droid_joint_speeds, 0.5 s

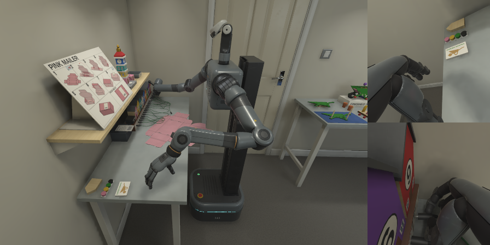R joints 29 35 7 45 -3 -61 107, 610 -659 23, 47 1 -88, -27 -95 -15, 0, tips 13 37 107, 25 55 110, 6 45 64, -14 43 57. L joints -36 49 23 127 35 -65 37, 383 524 121, 0 0 -100, -88 -47 0, 96, tips 17 13 122, 29 -106 123, 6 -107 125, -18 -107 121. Torso joints 682. Base. Camera 273 1093 743, 1 -86 -51, -100 -1 0

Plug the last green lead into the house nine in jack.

[0.07, -0.01, -0.04, -0.11, -0.02, 0.05, 0.02, 1.00, 0.000, 0.000, 0.000, 0.000, 0.000, 0.000, 0.000, 0.000, 0.000, 0.000, 0.000, 0.000, 0.00, 0.00, 0.00, 0.00, 0.00, 0.00, 0.00, 0.00, 0.000, 0.000, 0.000, 0.000, 0.000, 0.000, 0.000, 0.000, 0.000, 0.000, 0.000, 0.000, 0.000, 0.000, 0.000, -0.004]
